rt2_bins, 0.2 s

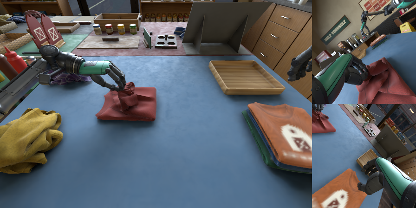R 471 -369 188, 0 -1 -100, 95 33 0, 35, tips 15 22 124, 21 72 125, 4 72 125, -13 73 121, -28 74 109. L 581 134 77, -2 -54 -84, 1 84 -54, 0, tips 16 -43 122, 21 -57 125, 4 -56 124, -13 -53 122, -27 -54 109. Base. Head 0 30. Camera 205 0 379, 70 0 -71, 0 -100 0

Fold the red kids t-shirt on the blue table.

0 128 128 128 128 128 128 160 128 128 128 128 128 128 128 128 128 128 128 128 128 128 128 127 130 123 128 128 128 255 128 128 128 128 128 128 128 128 128 128 128 128 128 128 128 128 128 128 128 128
